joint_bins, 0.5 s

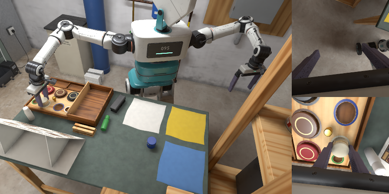R joints 74 118 -89 92 -93 77 -89, 160 -715 43, -8 -15 -99, 90 -44 0, 47. L joints 12 106 -7 113 106 -88 21, 341 452 152, 0 0 -100, 0 -100 0, 128. Torso joints 344. Base. Camera 996 -343 898, -66 20 -73, 22 97 7

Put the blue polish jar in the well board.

129 132 161 128 130 162 122 124 128 128 129 128 128 128 128 255 128 128 128 128
